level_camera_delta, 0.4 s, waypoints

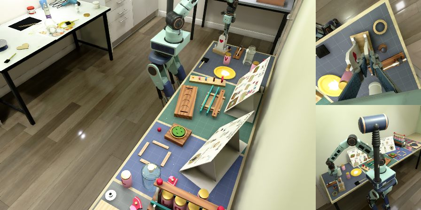R 599 976 1888, 0 100 0, 67 0 74, 8. Base. Camera 1141, 1 70 72, 100 -1 0

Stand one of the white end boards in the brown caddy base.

R504345465500498500492 B500500500
